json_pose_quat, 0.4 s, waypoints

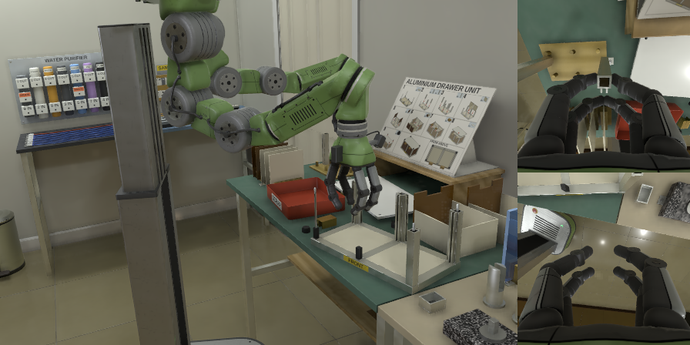R 406 -452 235, 0 0 -100, 54 -84 0, 29, tips 18 -23 147, 18 23 147, -18 23 147, -18 -23 146. L 574 407 181, 1 0 -100, 28 -96 0, 13, tips 18 15 146, 18 -14 146, -18 -4 142, -18 6 143. Base. Camera 186 -1392 621, 3 95 -30, 100 -5 -6
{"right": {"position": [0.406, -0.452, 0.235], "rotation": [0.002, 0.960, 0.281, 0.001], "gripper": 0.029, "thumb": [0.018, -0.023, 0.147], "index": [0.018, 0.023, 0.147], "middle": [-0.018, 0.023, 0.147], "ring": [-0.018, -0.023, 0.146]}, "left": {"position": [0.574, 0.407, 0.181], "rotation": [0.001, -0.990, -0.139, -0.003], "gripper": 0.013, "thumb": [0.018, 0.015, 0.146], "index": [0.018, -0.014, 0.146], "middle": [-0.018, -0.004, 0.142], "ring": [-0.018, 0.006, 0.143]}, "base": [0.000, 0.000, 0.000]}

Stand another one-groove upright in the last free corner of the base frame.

{"right": {"position": [0.407, -0.452, 0.235], "gripper": 0.030}, "left": {"position": [0.592, 0.305, 0.207], "rotation": [0.000, -0.918, -0.397, -0.001], "gripper": 0.000, "thumb": [0.018, -0.004, 0.138], "index": [0.018, 0.015, 0.132], "middle": [-0.018, 0.014, 0.132], "ring": [-0.018, -0.011, 0.134]}}
